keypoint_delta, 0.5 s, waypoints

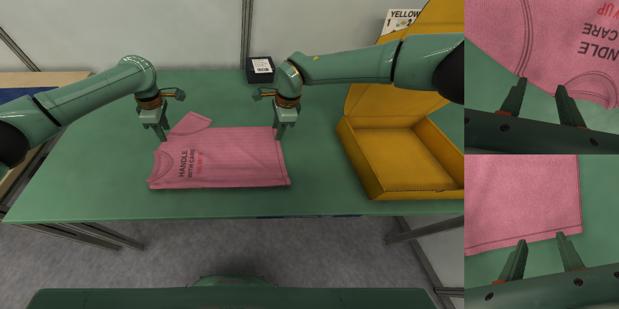R 153 450 421, 0 100 0, -4 0 100, 44. L -229 450 414, 0 100 -1, 4 -1 -100, 44. Base. Head 0 54. Camera 503, 0 81 58, 100 0 0

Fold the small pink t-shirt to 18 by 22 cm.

R498537500501501500502501500 L499538495500501502500501502 E499500
